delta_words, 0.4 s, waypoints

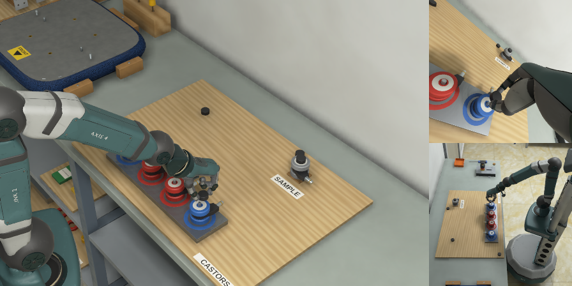R -30 1153 1131, 1 100 0, 88 -1 48, 10, tips 15 30 124, 15 66 125, 7 44 64. Base. Camera 1264, 0 66 75, 100 0 0

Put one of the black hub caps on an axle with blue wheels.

R left 8 down 7 near 4 tipaway 0 close 10t501512497i502488497m500500500 B500500500
